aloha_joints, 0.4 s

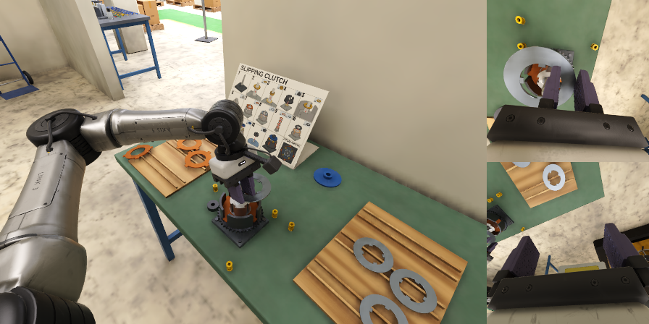R joints 129 7 -104 66 -52 99 -123, 534 1 436, 0 0 -100, 0 -100 0, 94. L joints 105 85 -96 122 -74 84 -43, 392 389 202, 8 -28 -96, -98 -19 -2, 23. Torso joints 304. Base. Camera 203 72 613, 39 65 -65, 86 -52 0
[1.825, 1.488, -1.668, 2.121, -1.286, 1.459, -0.746, 0.24, 2.244, 0.128, -1.813, 1.148, -0.906, 1.724, -2.152, 1.00, 0.304, 0.000, 0.000, 0.000]

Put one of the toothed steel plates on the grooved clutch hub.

[1.760, 1.555, -1.689, 2.088, -1.345, 1.443, -0.809, 0.14, 2.244, 0.128, -1.813, 1.148, -0.906, 1.724, -2.152, 1.00, 0.305, 0.000, 0.000, 0.000]
